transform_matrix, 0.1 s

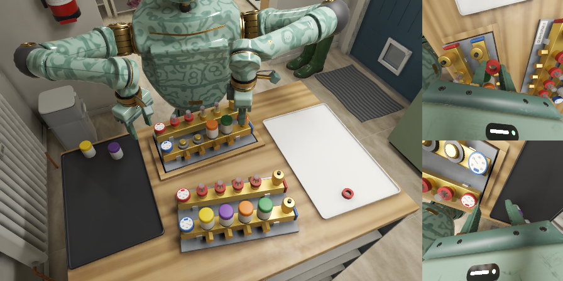R 457 -170 124, 0 0 -100, 78 -62 0, 55. L 468 139 146, 1 0 -100, 98 -19 1, 29. Base. Camera 1056 15 767, -63 3 -78, 10 99 -4
right matrix: 0.620 0.785 0.002 0.457 0.785 -0.620 0.004 -0.170 0.005 -0.001 -1.000 0.124; gripper: 0.055
left matrix: 0.187 0.982 0.007 0.468 0.982 -0.187 0.004 0.139 0.005 0.007 -1.000 0.146; gripper: 0.029
base: 0.000 0.000 0.000

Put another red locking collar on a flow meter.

right matrix: 0.666 0.746 0.001 0.457 0.746 -0.666 0.004 -0.225 0.004 -0.002 -1.000 0.107
left matrix: 0.255 0.967 0.002 0.431 0.967 -0.255 -0.004 0.090 -0.003 0.003 -1.000 0.161; gripper: 0.000
